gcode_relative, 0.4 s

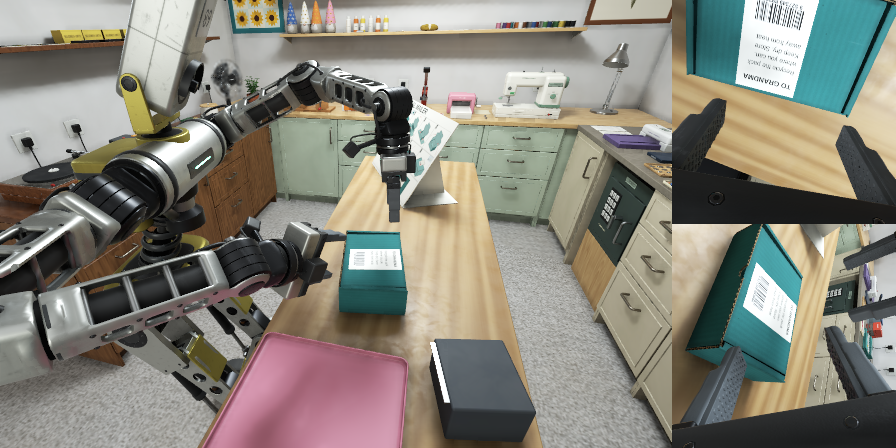R 406 -172 159, 47 76 -44, 34 30 89, 66. L 524 -18 179, 7 -10 -99, 1 99 -10, 90. Base. Camera 465 -660 514, -9 86 -51, 100 9 -2

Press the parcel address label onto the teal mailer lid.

T2 G91 G1 X2.2 Y-0.1 Z1.6
